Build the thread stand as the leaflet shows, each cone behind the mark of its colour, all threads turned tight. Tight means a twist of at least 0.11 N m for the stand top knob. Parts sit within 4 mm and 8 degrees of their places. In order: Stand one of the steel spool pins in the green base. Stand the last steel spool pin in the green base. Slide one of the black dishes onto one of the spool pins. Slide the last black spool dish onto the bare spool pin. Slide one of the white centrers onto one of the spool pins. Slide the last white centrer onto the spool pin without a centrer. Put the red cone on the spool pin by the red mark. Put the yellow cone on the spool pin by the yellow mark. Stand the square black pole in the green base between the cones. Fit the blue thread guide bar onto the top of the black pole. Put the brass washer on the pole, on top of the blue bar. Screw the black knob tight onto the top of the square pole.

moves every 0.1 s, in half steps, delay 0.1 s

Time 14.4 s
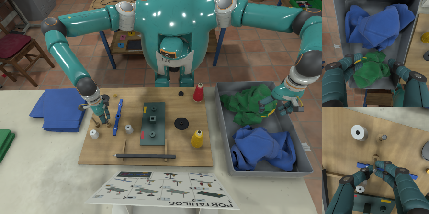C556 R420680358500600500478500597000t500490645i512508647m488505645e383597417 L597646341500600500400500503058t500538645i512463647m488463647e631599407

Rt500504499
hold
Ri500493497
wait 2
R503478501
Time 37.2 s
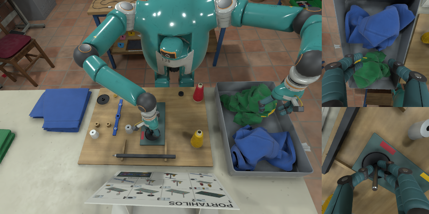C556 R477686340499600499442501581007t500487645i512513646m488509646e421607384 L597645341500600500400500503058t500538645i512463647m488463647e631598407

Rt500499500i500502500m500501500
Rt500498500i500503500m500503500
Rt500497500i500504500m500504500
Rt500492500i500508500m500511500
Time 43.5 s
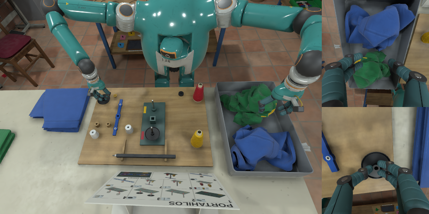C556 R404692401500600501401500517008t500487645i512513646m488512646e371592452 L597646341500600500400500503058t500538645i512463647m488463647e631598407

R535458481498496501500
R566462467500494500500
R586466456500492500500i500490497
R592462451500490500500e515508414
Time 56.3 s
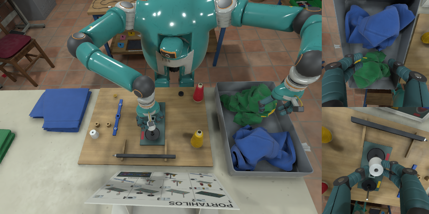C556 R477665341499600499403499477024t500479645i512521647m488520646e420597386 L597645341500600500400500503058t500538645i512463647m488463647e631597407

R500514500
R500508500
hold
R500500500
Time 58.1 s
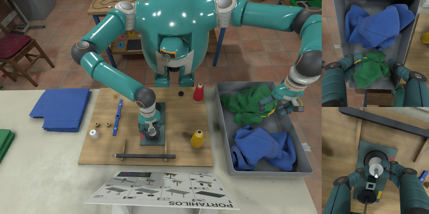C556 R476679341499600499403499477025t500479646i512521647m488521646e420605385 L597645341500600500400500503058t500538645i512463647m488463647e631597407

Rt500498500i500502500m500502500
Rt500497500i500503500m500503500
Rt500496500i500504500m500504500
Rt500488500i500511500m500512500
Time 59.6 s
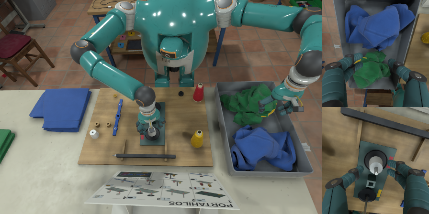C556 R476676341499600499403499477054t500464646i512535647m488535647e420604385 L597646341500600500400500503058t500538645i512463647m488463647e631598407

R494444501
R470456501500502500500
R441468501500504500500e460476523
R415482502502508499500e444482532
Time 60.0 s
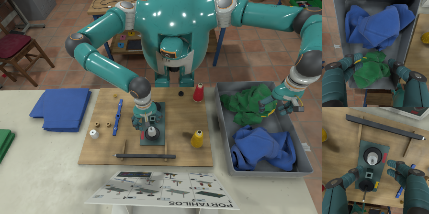C556 R470664341499600499402499478054t500464646i512535647m488535647e414597388 L597646341500600500400500503058t500538645i512463647m488463647e631597407

R400494502502510499500
R392502504500512500500
R391502502500512500500
R393500503501510502500
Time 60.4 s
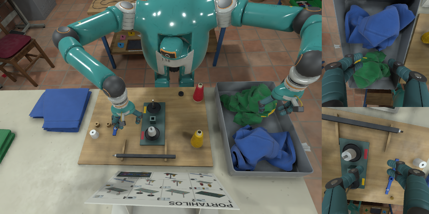C556 R450664342500600499401500486054t500464646i512535647m488535647e403596395 L597646341500600500400500503058t500538645i512463647m488463647e631597407

R393500503501510502500
R391500502500510500500
R391504502500512500500
R393508503500512500500e467498537
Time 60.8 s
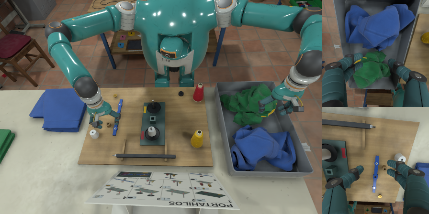C556 R424664343500600500400500494054t500464646i512535647m488535647e390596407 L597645341500600500400500503058t500538645i512463647m488463647e631597407

R398516503500512500500e473500532
R411536503501510502500
R430556501500508500500
R457566502
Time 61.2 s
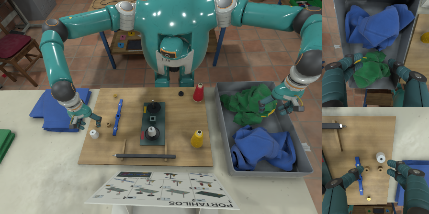C556 R407669344500600500400500501054t500464646i512535647m488535647e386597413 L597645341500600500400500503058t500538645i512463647m488463647e631597407

R480556500500502500500
R496532500
hold
hold
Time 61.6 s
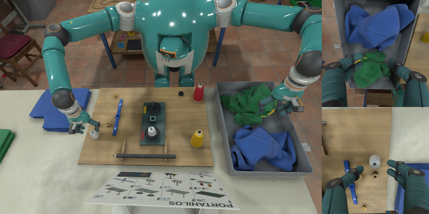C556 R402679344500600500400500503054t500464646i512535647m488535647e385602413 L597646341500600500400500503058t500538645i512463647m488463647e631597407

hold
R504518505
R508536507
R507542506
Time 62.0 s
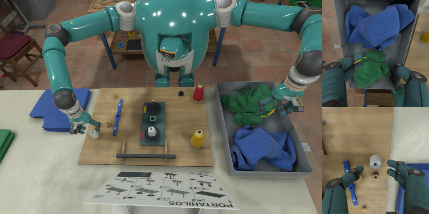C556 R403681345500600500400500503054t500464646i512535647m488535647e385602413 L597645341500600500400500503058t500538645i512463647m488463647e631597407

R503536501
R500528500
R500520500
R500510500
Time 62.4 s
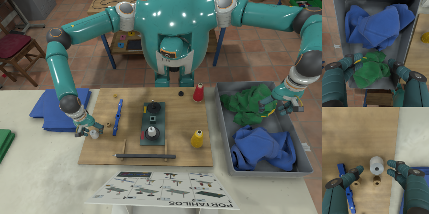C556 R404689345500600500400500503054t500464646i512535647m488535647e385605412 L597646341500600500400500503058t500538645i512463647m488463647e631597407

hold
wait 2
Rt500505500i500495500m500495500
hold
Rt500505500i500495500m500495500
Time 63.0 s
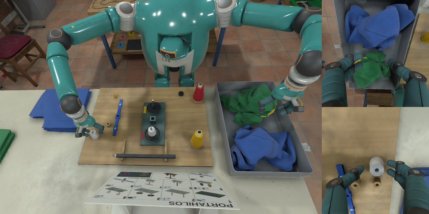C556 R403689345500600500400500503050t500466646i512533647m488533647e385606412 L597645341500600500400500503058t500538645i512463647m488463647e631597407

Rt500505500i500495500m500495500
Rt500505500i500495500m500495500
Rt500505500i500494500m500495500
Rt500505500i500494500m500495500
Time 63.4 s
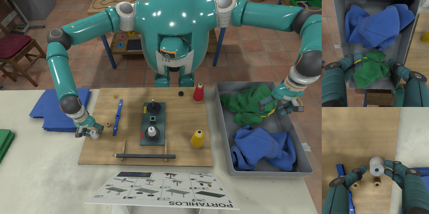C556 R404689345500600500400500503036t500473646i512526647m488526647e385606412 L597645341500600500400500503058t500538645i512463647m488463647e631597407

Rt500505500i500494500m500495500
Rt500505500i500494500m500495500
Rt500505500i500494500m500495500
Rt500501500i500499500m500495500
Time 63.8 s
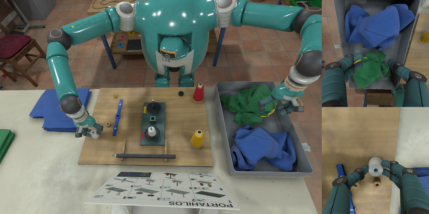C556 R403689345500600500400500503027t500477646i512521647m488521647e385606412 L597645341500600500400500503058t500538645i512463647m488463647e631597407

Rt500502499i500498499m500499500
Rt500507498i500494498m500497499
Rt500512496i500491497m500494498
hold
Rm500493498
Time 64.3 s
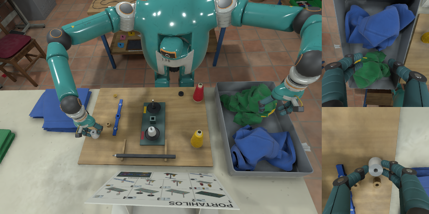C556 R403689345500600500400500503025t500478646i512521647m488520647e385606412 L597646341500600500400500503058t500538645i512463647m488463647e631597407

R503488501
R505466502
R525454511
R556458525e497470508
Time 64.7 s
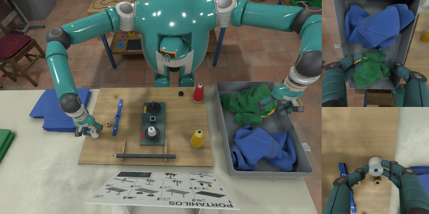C556 R404686345500600500400500503024t500479645i512521647m488520647e385605412 L597646341500600500400500503058t500538645i512463647m488463647e631597407

R579466538e500472504
R590468542e503478501
R593466543e505480497
R593470545i500490497m500492497e512484488
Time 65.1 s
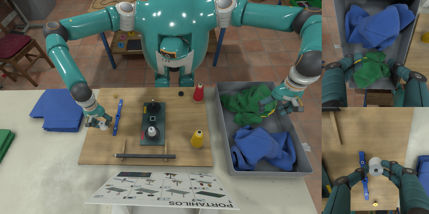C556 R419678352499600500400500503024t500479645i512521647m488520647e384599414 L597645341500600500400500503058t500538645i512463647m488463647e631598407

R595470544e515486484
R595468544e520488477
R595470544e525486473
R593472545501500497500e530486469
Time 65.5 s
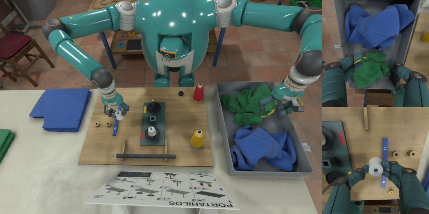C556 R440671362499600500400499503024t500479645i512520647m488520646e388596410 L597645341500600500400500503058t500538645i512463647m488463647e631597407

R594468542e535484466
R593470545e543486460
R595468544e551480459
R593472543
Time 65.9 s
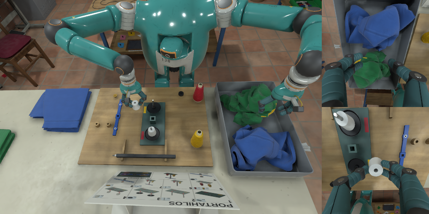C556 R460665371500600500400500503024t500479645i512520647m488520646e395592403 L597645341500600500400500503058t500538645i512463647m488463647e631597407

R578482536
R555500528
R532508516
R513506505
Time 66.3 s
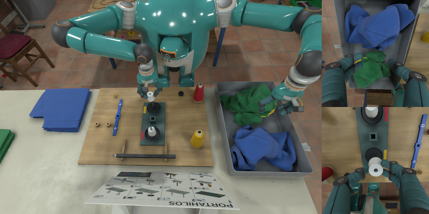C556 R477661379499600500400499503024t500479645i512520647m488520646e406590395 L597646341500600500400500503058t500538645i512463647m488463647e631597407

R503502501
hold
hold
R497508497501500502500
R496514495
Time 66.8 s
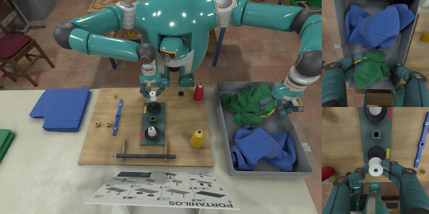C556 R478662379500600500400500503024t500479645i512520647m488520646e408591393 L597645341500600500400500503058t500538645i512463647m488463647e631597407

R498516496499500503500
R499514498
R500514500
R500514500
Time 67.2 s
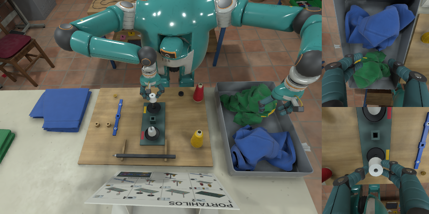C556 R478665379498600500400498503024t500479645i512520647m488520646e408592393 L597646341500600500400500503058t500538645i512463647m488463647e631597407

hold
R500504500
hold
hold
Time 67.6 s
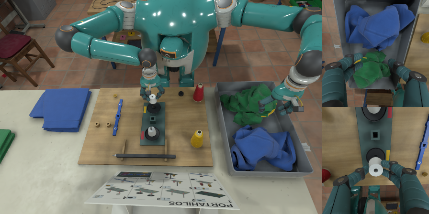C556 R478667379498600500400498503024t500479645i512520647m488520646e408593392 L597645341500600500400500503058t500538645i512463647m488463647e631597407

R498522501
R497542499
R497548497
R497542497
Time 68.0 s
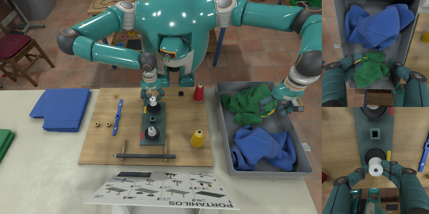C556 R477674378498600500400498503024t500479645i512520647m488520646e408597391 L597646341500600500400500503058t500538645i512463647m488463647e631597407

R498532501
R500522500
hold
R500504500
